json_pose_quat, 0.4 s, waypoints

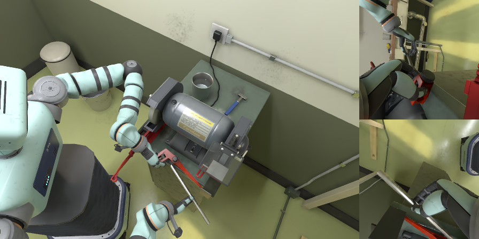R 594 -93 1, 84 52 -18, -20 -2 -98, 6, tips 12 32 104, 17 50 105, 3 51 105. L 479 62 15, 42 29 -86, -55 83 2, 10, tips 12 -28 103, 18 -49 103, 3 -52 104. Camera 520 -259 842, 4 52 -85, 100 -3 3
{"right": {"position": [0.594, -0.093, 0.001], "rotation": [0.574, -0.653, 0.404, -0.286], "gripper": 0.006, "thumb": [0.012, 0.032, 0.104], "index": [0.017, 0.050, 0.105], "middle": [0.003, 0.051, 0.105]}, "left": {"position": [0.479, 0.062, 0.015], "rotation": [0.250, -0.275, 0.924, 0.084], "gripper": 0.010, "thumb": [0.012, -0.028, 0.103], "index": [0.018, -0.049, 0.103], "middle": [0.003, -0.052, 0.104]}}

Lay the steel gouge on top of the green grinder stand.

{"right": {"position": [0.590, -0.108, 0.006], "rotation": [0.574, -0.652, 0.404, -0.286], "gripper": 0.000, "thumb": [0.016, 0.054, 0.093], "index": [0.017, 0.033, 0.098], "middle": [0.004, 0.041, 0.100]}, "left": {"position": [0.480, 0.066, 0.014], "rotation": [0.242, -0.328, 0.908, 0.097], "gripper": 0.000, "thumb": [0.014, -0.047, 0.096], "index": [0.017, -0.039, 0.099], "middle": [0.003, -0.044, 0.100]}}
